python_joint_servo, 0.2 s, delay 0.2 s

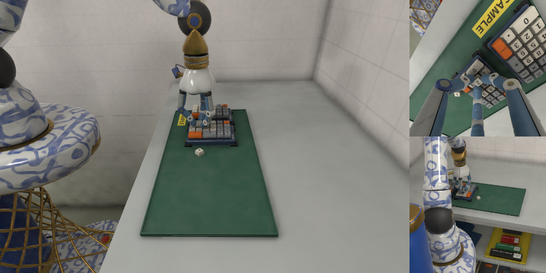R joints -19 32 -12 103 7 46 -9, 514 78 56, 0 -1 -100, 97 23 -1, 16, tips 0 -15 147, 14 8 146, -14 8 147. Torso joints 498. Base. Camera 554 -497 372, -4 84 -54, 100 3 -3
arm.servo_j([-0.335, 0.551, -0.203, 1.805, 0.131, 0.803, -0.164])
arm.gripper.move(0.016)
arm.move_thumb(0.000, -0.015, 0.147)
arm.move_index(0.014, 0.008, 0.146)
arm.move_middle(-0.014, 0.008, 0.147)
torso.move(0.498)
base.move(0.000, 0.000, 0.000)

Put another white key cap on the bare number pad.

arm.servo_j([-0.336, 0.547, -0.204, 1.803, 0.129, 0.810, -0.163])
arm.gripper.move(0.021)
arm.move_thumb(0.000, -0.018, 0.147)
arm.move_index(0.016, 0.009, 0.146)
arm.move_middle(-0.017, 0.009, 0.147)
